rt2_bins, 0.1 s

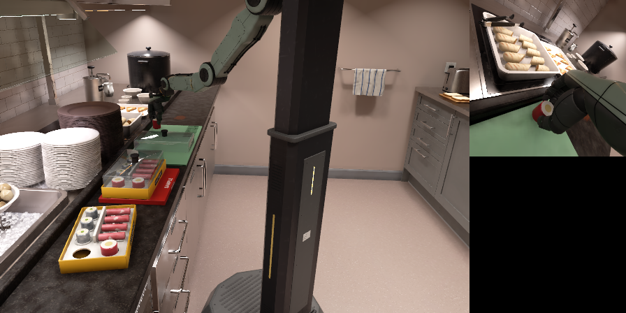R 832 -12 946, 7 -1 -100, 99 -13 7, 36, tips 20 28 149, 31 83 150, 9 84 150, -13 50 73. Base. Camera -826 1032 1510, 66 -65 -37, -70 -72 2

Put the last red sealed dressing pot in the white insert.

0 127 129 135 128 128 128 207 128 128 128 128 128 128 128 128 128 128 128 128 128 128 128
